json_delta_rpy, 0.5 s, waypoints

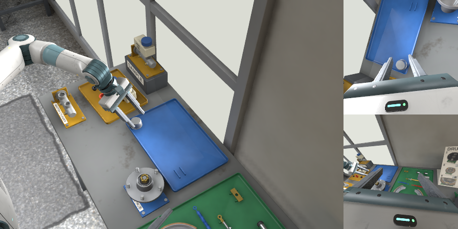R 485 -370 351, 79 44 -43, 30 -89 -35, 128. L 618 208 84, 38 -29 -88, -86 -46 -22, 56. Camera 301 -598 1130, 33 55 -77, 87 -50 1

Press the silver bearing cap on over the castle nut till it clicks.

{"right": {"position": {"x": 0.1, "y": -0.3, "z": -0.1}, "rotation": {"roll": 0.0, "pitch": 0.0, "yaw": -0.1}}, "left": {"position": {"x": 9.2, "y": 23.2, "z": -15.9}, "rotation": {"roll": -12.0, "pitch": 7.9, "yaw": 23.8}}}
